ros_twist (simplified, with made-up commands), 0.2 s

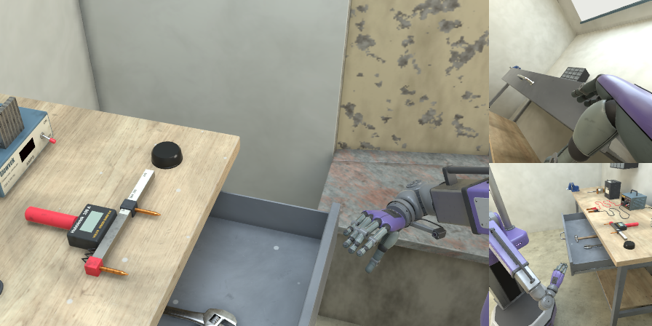R 420 196 730, -27 82 -50, -13 48 87, 93, tips 15 -10 122, 21 103 119, 4 105 123, -13 105 120, -28 101 98. Camera -246 824 1776, 66 -35 -66, -47 -88 -1

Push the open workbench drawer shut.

twist: {linear: {x: 0.003, y: 0.010, z: -0.029}, angular: {x: 0.02, y: 0.01, z: 0.03}}
gripper: {position: 0.093}
thumb: {thumb_x: 0.000, thumb_y: 0.000, thumb_z: 0.000}
index: {index_x: 0.000, index_y: 0.000, index_z: 0.000}
middle: {middle_x: 0.000, middle_y: 0.000, middle_z: 0.000}
ring: {ring_x: 0.000, ring_y: 0.000, ring_z: 0.000}
little: {little_x: 0.000, little_y: 0.000, little_z: 0.000}
